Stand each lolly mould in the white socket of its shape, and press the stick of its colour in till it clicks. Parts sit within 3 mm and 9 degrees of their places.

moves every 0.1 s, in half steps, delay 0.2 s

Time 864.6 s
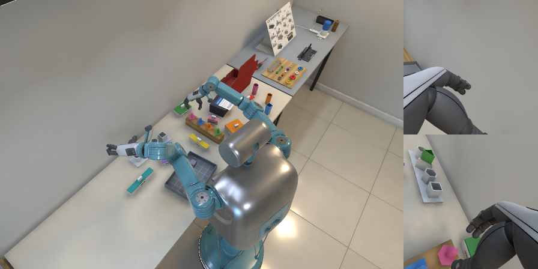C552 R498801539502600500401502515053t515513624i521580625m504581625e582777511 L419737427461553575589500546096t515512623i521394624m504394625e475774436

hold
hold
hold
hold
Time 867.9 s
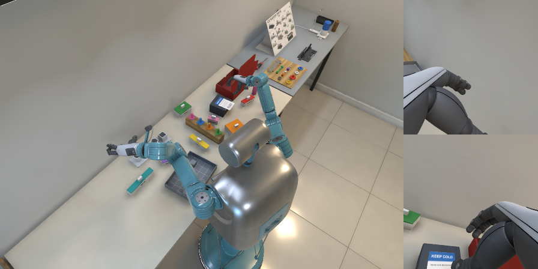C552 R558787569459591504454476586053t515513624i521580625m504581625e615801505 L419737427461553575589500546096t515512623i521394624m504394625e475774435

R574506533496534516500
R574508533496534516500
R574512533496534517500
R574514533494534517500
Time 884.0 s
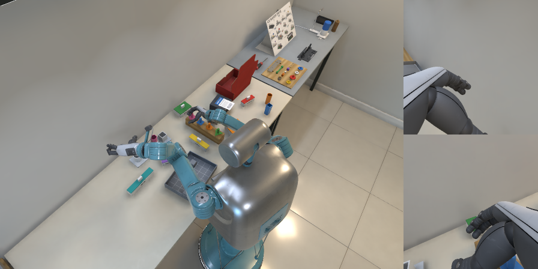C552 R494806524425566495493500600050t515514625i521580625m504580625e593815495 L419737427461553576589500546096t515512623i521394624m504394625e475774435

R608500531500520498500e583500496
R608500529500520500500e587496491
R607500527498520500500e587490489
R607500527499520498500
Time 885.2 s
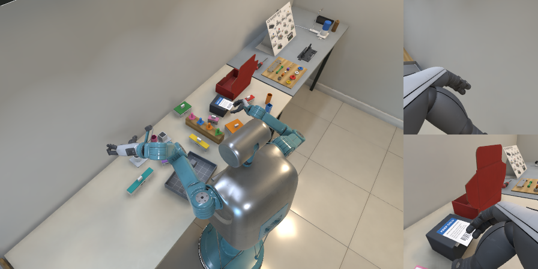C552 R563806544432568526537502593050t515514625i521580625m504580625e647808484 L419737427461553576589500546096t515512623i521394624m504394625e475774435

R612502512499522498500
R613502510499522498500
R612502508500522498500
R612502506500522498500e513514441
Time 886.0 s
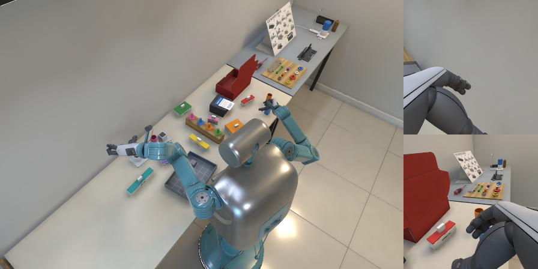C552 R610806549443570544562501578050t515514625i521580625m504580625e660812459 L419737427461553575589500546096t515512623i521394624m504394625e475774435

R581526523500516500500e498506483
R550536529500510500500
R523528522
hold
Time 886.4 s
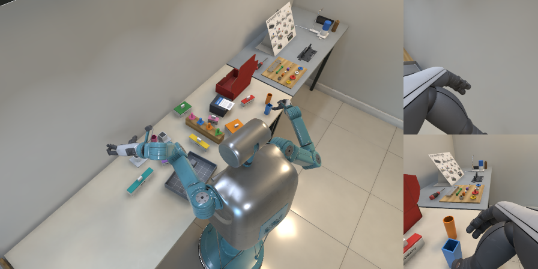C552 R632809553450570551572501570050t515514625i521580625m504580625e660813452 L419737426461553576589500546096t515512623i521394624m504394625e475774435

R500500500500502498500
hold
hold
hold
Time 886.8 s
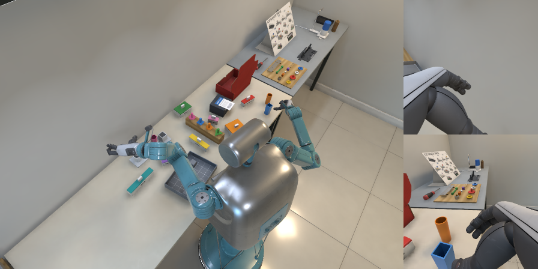C552 R635813556451570552573500568050t515514625i521580625m504580625e660814452 L419737427461553575589500546096t515512623i521394624m504394625e475774435

hold
R480524522
R463548540
R462554544
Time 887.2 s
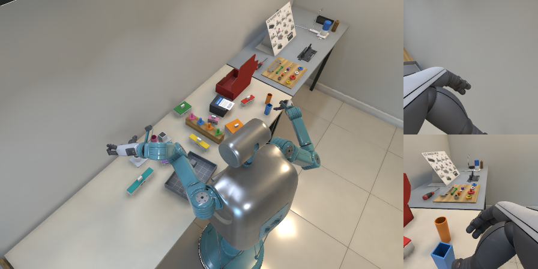C552 R633815557452570552573500568050t515514625i521580625m504580625e659815453 L419737426461553575589500546096t515512623i521394624m504394625e475774435

R468546535
R475536527
R481526520e492502515
R489514512
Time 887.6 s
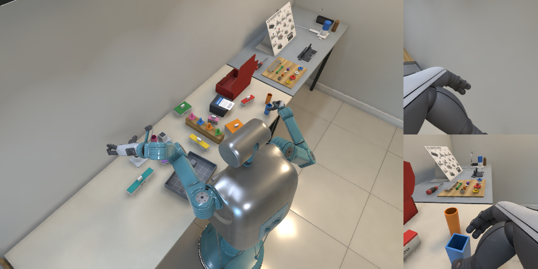C552 R627824564452571552573500568050t515514625i521580625m504580625e656817457 L419737427461553575589500546096t515512623i521394624m504394625e475774435

hold
hold
Rt500503500i500497500m500497500
Rt500505500i500495500m500495500
Ri500495500m500495500
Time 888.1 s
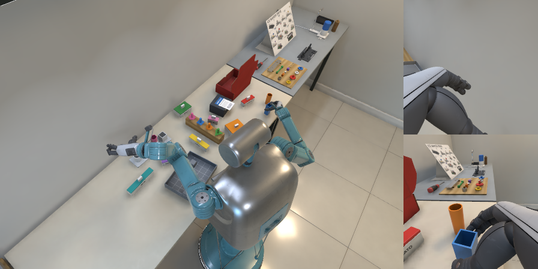C552 R625826567452570552573500568050t515514625i521579625m504580625e654817460 L419737427461553575589500546096t515512623i521394624m504394625e475774435

Rt500505500i500495500m500495500
Rt500505500i500495500m500495500
Ri500495500m500495500
Rt500505500i500495500m500495500
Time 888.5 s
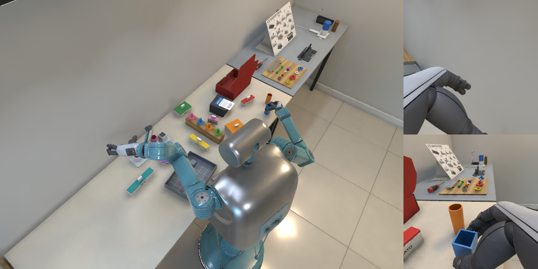C552 R625826566452570552573500568038t515520625i521573625m504573625e654817459 L419737427461553575589500546096t515512623i521394624m504394625e475774435

Rt500505500i500495500m500495500
Rt500505500i500495500m500495500
Rt500501500i500499500m500499500
Rt500506498i500498499m500499499
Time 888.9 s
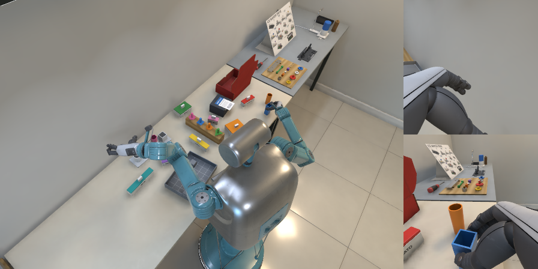C552 R625826566452570552573500568028t515524625i521567626m504567626e654817459 L419737427461553575589500546096t515512623i521394624m504394625e475774435

Rt500511497i500495498m500498498
R500496500t501513497i500493498m500496499
R496470499i500492498m500496499
R489438495
R462424488500494500500
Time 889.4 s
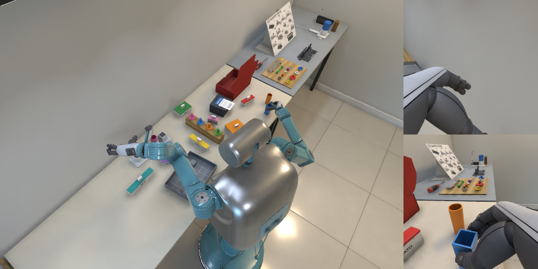C552 R625826566452571552573500568027t515526624i521567625m504568625e654817460 L419737427461553575589500546096t515512623i521394624m504394625e475774435

R435426479500488500500
R414438474498480500500e507474537
R405450470498474500500e505472536
R399462468500470500500e501474535
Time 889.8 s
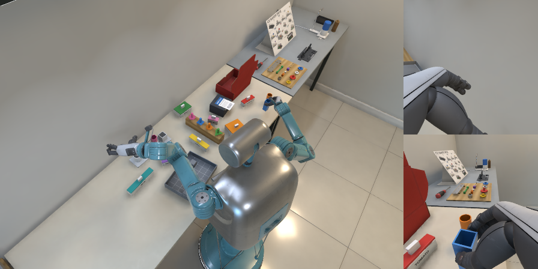C552 R617812564450570550571500571027t515526624i521567625m504568625e655814465 L419737427461553575589500546096t515512623i521394624m504394625e475774435

R396468470500468502500e496476538
R396472470500468502500e495474542
R397474468500468500500
R395478467500468500500
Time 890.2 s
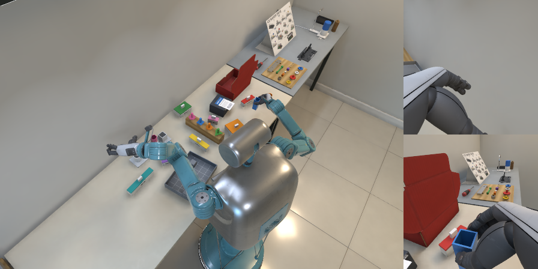C552 R596803557441571539555500583027t515526624i521567625m504568625e656808473 L419737426461553575589500546096t515512623i521394624m504394625e475774435

R392480469500468502500
R392482469500470502500
R392486469500470502500
R392490469501468502500
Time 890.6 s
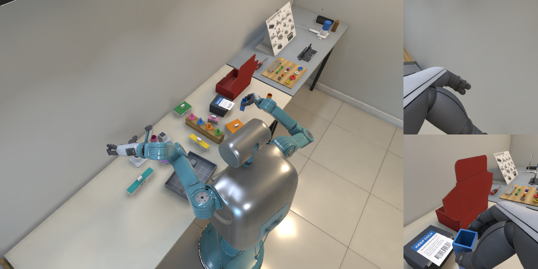C552 R573799549434571524535500594027t515526624i521567625m504568625e653801484 L419737427461553575589500546096t515512623i521394624m504394625e475774435

R390494468501468502500
R389496468500468502500
R389498468500468500500
R390498468500468500500
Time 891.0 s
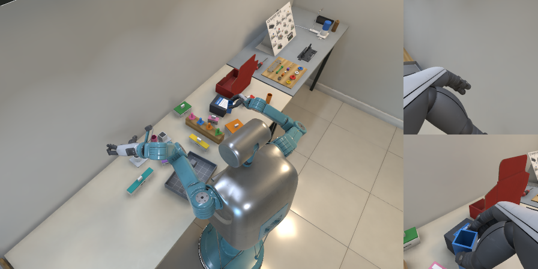C552 R551797542430571510513500599027t515526624i521567625m504568625e643800494 L419737427461553575589500546096t515512623i521394624m504394625e475774435

R390498468500468502500
R390498468500468502500
R390500468501470502500
R390502468501470502500
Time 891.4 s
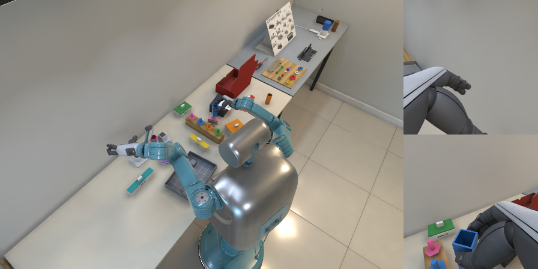C552 R527796534430571493490501600027t515526624i521567625m504568625e624804501 L419737427461553575589500546096t515512623i521394624m504394625e475774435

R389504468500470500500
R390506468500470500500
R390506468500470502500
R390508468500470502500
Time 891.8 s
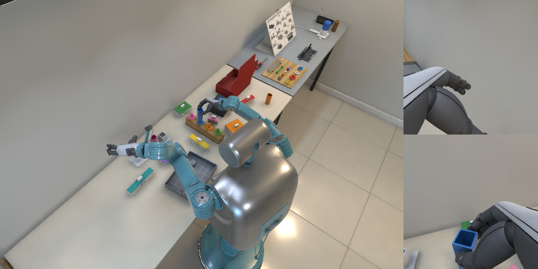C552 R504797527433571477468500595026t515526624i521567625m504568625e604805504 L419737427461553575589500546096t515512623i521394624m504394625e475774435

R390510468500470502500
R390512468502470500500e414474490
R390514468502470500500e413468486
R390518468500470502500e409464477
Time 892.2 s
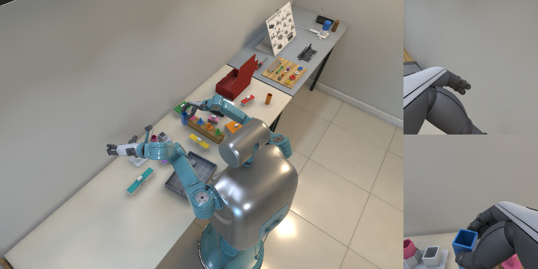C552 R481798519440570462448500585026t515526624i521567625m504568625e585802503 L419737427461553575589500546096t515512623i521394624m504394625e475774435

R394524469500472502500
R411536475500480502500
R433544481500488502500
R463532491500494500500
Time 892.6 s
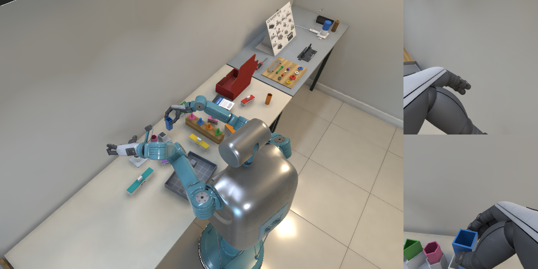C552 R458802511449570450430500571026t515526624i521567625m504568625e566795498 L419737427461553575589500546096t515512623i521394624m504394625e475774435

hold
hold
hold
hold
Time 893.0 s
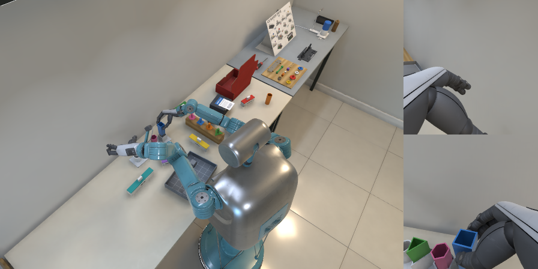C552 R449808508453570447425500566026t515526624i521567625m504568625e557792493 L419737427461553575589500546096t515512623i521394624m504394625e475774435

R500508502502502500500
R500518502502504499500
R500526502
R500532500t502511497i499493498m500495498
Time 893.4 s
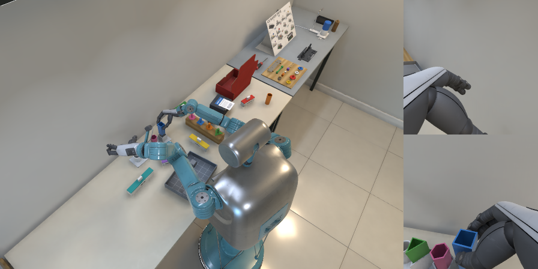C552 R449809509452571448426499567026t515526624i521567625m504568625e557792493 L419737427461553575589500546096t515512623i521394624m504394625e475774435

R500542500
R500548500
R500546500
R500534500
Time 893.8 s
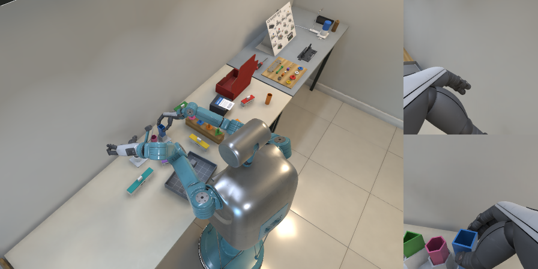C552 R449815509452571449427499568026t516526624i521567625m504567625e557795492 L419737427461553575589500546096t515512623i521394624m504394625e475774435

R500522500
R500510500
R500504500
R500502500500500498500
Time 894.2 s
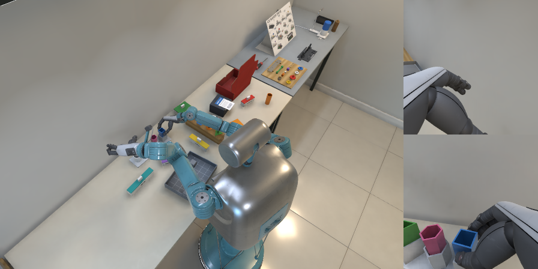C552 R449823509452571449427499568026t516526624i521567625m504567625e557798490 L419737427461553575589500546096t515512623i521394624m504394625e475774435

R500500500
hold
hold
Rt500506499i500496499m500498499
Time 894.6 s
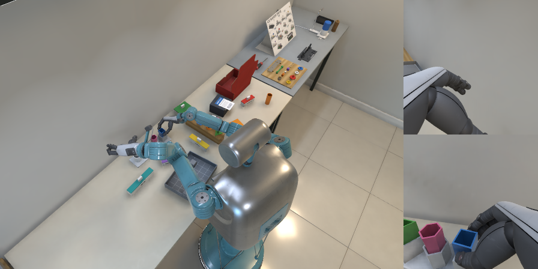C552 R449824509453572449427500568026t516526624i521567625m504567625e557798490 L419737427461553575589500546096t515512623i521394624m504394625e475774435

Rt501500500i500499500m500499500
Rt500499500i500501500m500501500
Rt500499500i500502500m500502500
Rt500498500i500503500m500503500
Rt500498500i500503500m500503500
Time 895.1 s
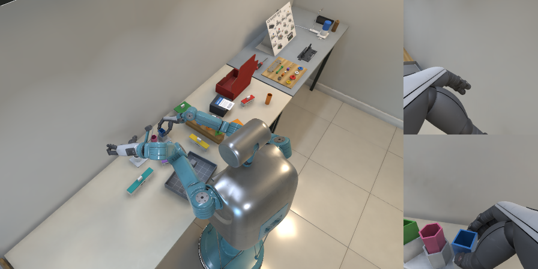C552 R449823509453572449427500568029t516524624i521568625m504568625e557797490 L419737427461553575589500546096t515512623i521394624m504394625e475774435

Rt500492500i500508500m500509500
Rt500492500i500508500m500509500
hold
Ri500503500
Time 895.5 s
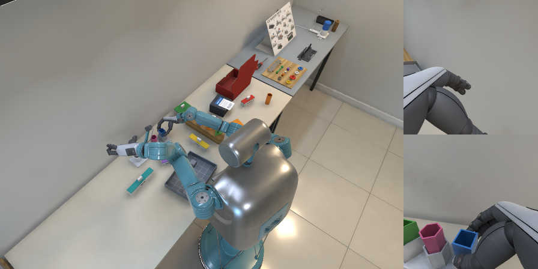C552 R449823509453572449427500568044t516518624i521576625m504576625e557797490 L419737427461553575589500546096t515512623i521394624m504394625e475774435

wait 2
Rt499499500
hold
R505492505
R513476514
R519460521
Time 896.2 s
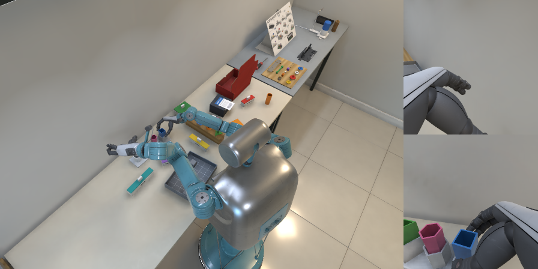C552 R449823509453572449427500568050t515514624i521579625m504579625e557797490 L419737427461553575589500546096t515512623i521394624m504394625e475774435

R525452525
R524448527
R524450527
R518464519
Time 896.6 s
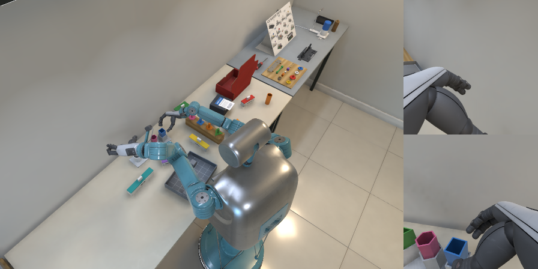C552 R453815514453572449427500568050t515514624i521579625m504579625e560796493 L419737427461553575589500546096t515512623i521394624m504394625e475774435

R508482508
R501494502
hold
hold
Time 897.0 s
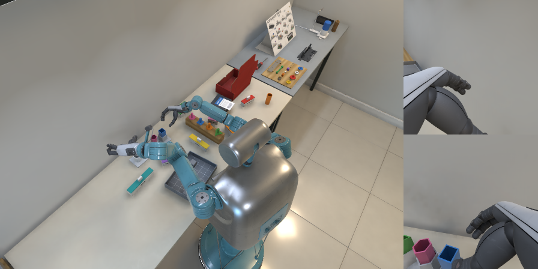C552 R456809517453572449427500568050t515514624i521579625m504579625e562793496 L419737427461553575589500546096t515512623i521394624m504394625e475774435

R500500500
R500490498e499492496 L500490498e508488502
R500476498e497478489 L503476497e518470502
R500460498e492464482 L503460497e525456500
R500450498e491454479 L502450499e523448498
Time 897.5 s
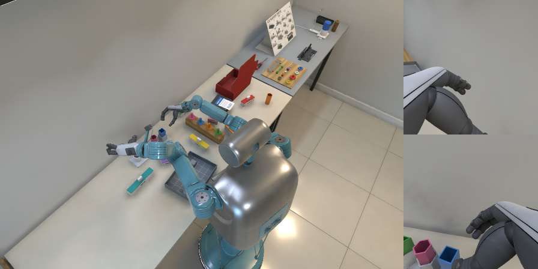C552 R456807517453572449427500568050t515514624i521579625m504579625e562792496 L419736426461553575589500546096t515512623i521394624m504394625e475773436

R500446500e490450481 L500448500e521446497
R500458500502500500500e494454484 L500458500e519456497
R500462500e496454484 L500464500e518462494
R500462500e494450484 L500464500e518462494
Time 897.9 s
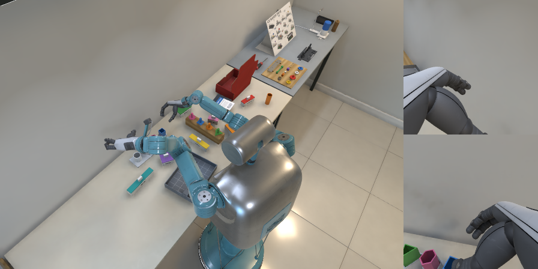C552 R457796517453572449426500568050t515514624i521579625m504579625e560783493 L420725426461553576589500546096t515512623i521394624m504394625e480762435

R500458500e492446483 L500458500e518458494
R500460500e492444483 L500456500e516456494
R500460500e492442483 L498456501e516456494
R500458500498500500500e490440483 L498458501e517454496
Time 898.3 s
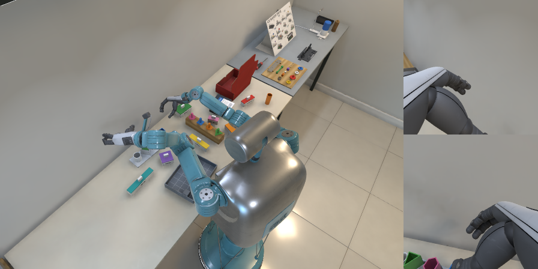C552 R457787517452572449426499568050t515514624i521579625m504579625e558769488 L420716426461553575589500546096t515512623i521394624m504394625e484750434

R500462502e490442483 L500464502e519458497
R498474501e492448483 L500474502e521468497
Re495470488 Le515484500
L498498501
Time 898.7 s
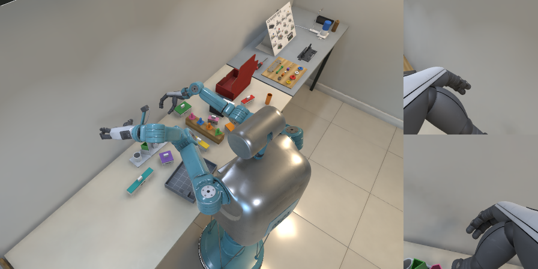C552 R457780517452571448426500568050t515514624i521579625m504579625e557760486 L420709426461553575589500546096t515512623i521394624m504394625e487743433

R500504502
hold
hold
hold
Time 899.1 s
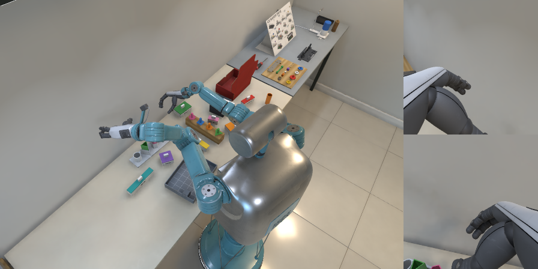C552 R456780517453571448426500568050t515514624i521579625m504579625e556756484 L419708427461553575589500546096t515512623i521394624m504394625e489741433

R542504515500504500500t500499500i500502500m500502500e543544519
R584510526500506500500e581580531
R610518530500512500500e600590529
R612516530500518502500t500499500e609574528
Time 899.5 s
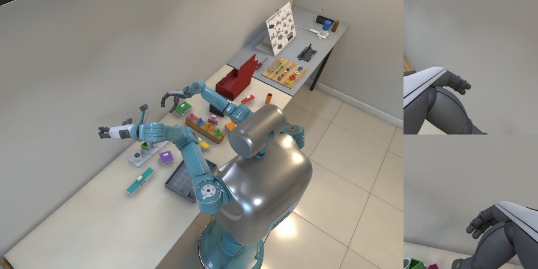C552 R462780519452572450428500569051t515514624i521580625m504580625e559759486 L419708426461553575589500546096t515512623i521394624m504394625e489741433

R610516528500522502500e612564520
R610516528498526501500
R612516530498528501500
R612516530500528500500
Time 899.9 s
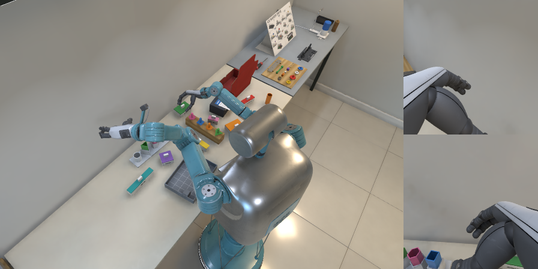C552 R484783526444571457438499579053t515513624i521581625m504581625e581776491 L419708426461553575589500546096t515512623i521394624m504394625e489741433

R610516530500528500500
R610516530500528502500 L500500500
R610516532500526502500
R610516532500528500500
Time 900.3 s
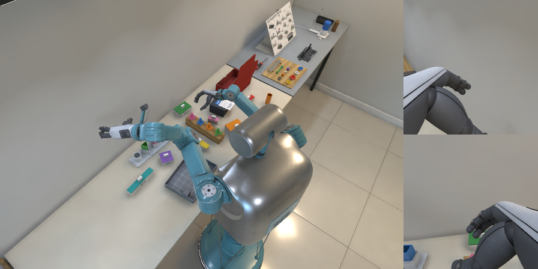C552 R508787533436571470456498590053t515513624i521581625m504581625e602786490 L419708426461553576589500546096t515512623i521394624m504394625e489741433

R608516529498528500500
R608516529498528501500
R608516531500528502500
R608516529500528500500
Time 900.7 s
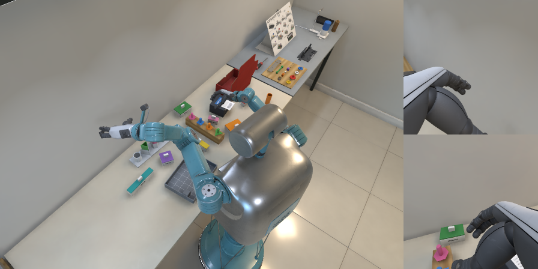C552 R531790540430570484476499597053t515513624i521581625m504581625e620790484 L419708427461553576589500546096t515512623i521394624m504394625e489741433

R608516529500528500500
R608516529500528500500
R608516531500528500500
R606516531500528500500
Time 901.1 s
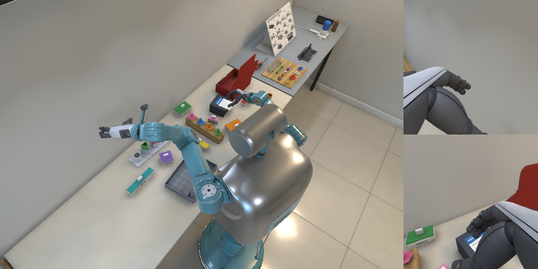C552 R554793547428569498496498600053t515513624i521581625m504581625e635791477 L419708426461553575589500546096t515512623i521394624m504394625e489741433

R606516531500528502500
R608516529500530502500
R608516529500530500500
R606516529500530500500
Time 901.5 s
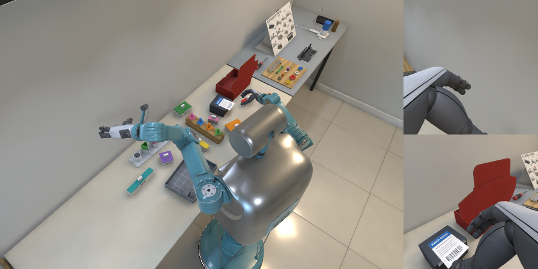C552 R579797555428568515520499598053t515513624i521581625m504581625e647791466 L419708427461553575589500546096t515512623i521394624m504394625e489741433

R606516531500528500500
R606516531500528500500
R606518531500530500500
R606518531500530500500
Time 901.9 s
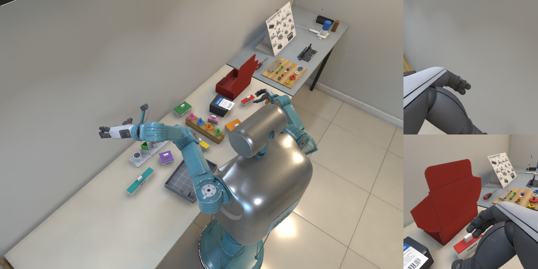C552 R599800561432568528537499593053t515513624i521581625m504581625e650792462 L419708426461553575589500546096t515512623i521394624m504394625e489741433

R606516531500528500500
R606518531500528500500
R602522536500530502500e502496507
R595526541500528502500
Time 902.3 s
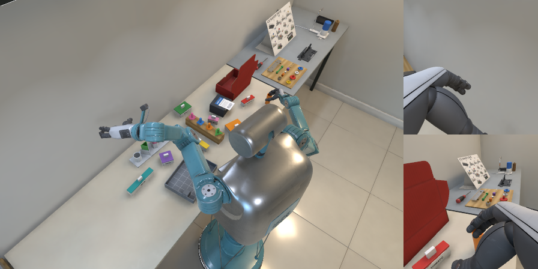C552 R622803568439567541556500583053t515513624i521581625m504581625e651792459 L419708426461553575589500546096t515512623i521394624m504394625e489741433

R569536544500522500500
R538542545500514498500
R515530531500508498500
hold
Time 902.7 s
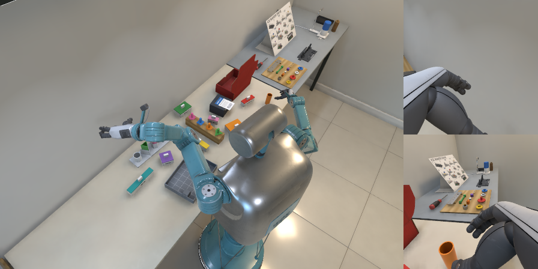C552 R640811579447567552570500572053t515513624i521581625m504581625e650791464 L419708426461553575589500546096t515512623i521394624m504394625e489741433

hold
hold
hold
hold
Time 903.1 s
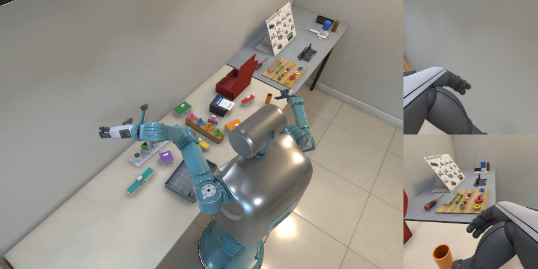C552 R641812580448567553571500571053t515513624i521581625m504581625e649791465 L419708426461553575589500546096t515512623i521394624m504394625e489741433

hold
R500500502
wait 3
R479526519
R459552539
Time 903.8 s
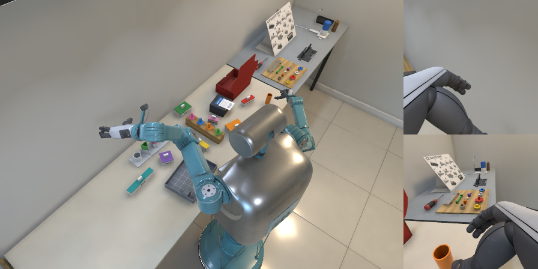C552 R641812581448567553571500571053t515513624i521581625m504581625e649791465 L419708427461553575589500546096t515512623i521394624m504394625e489741433

R456556543
R464546536502500500500
R475534527
R481526520
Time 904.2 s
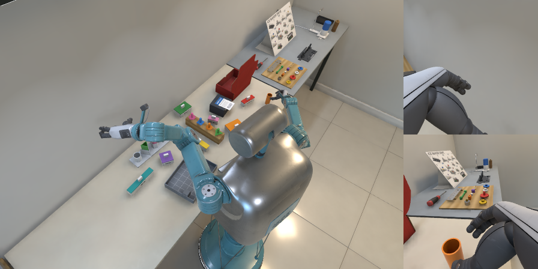C552 R634821588448567553571500571053t515513624i521581625m504581625e640792473 L419708427461553575589500546096t515512623i521394624m504394625e489741433

R489514512
hold
hold
hold
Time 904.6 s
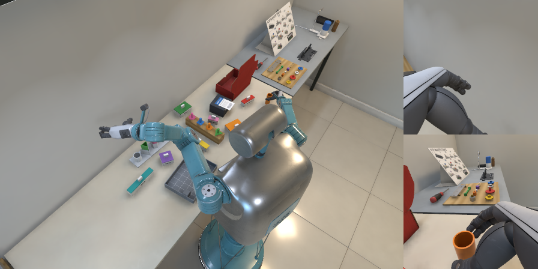C552 R630826591447567553571499571053t515513624i521581625m504581625e637791475 L419708427461553575589500546096t515512623i521394624m504394625e489741433

hold
hold
R500500498
hold
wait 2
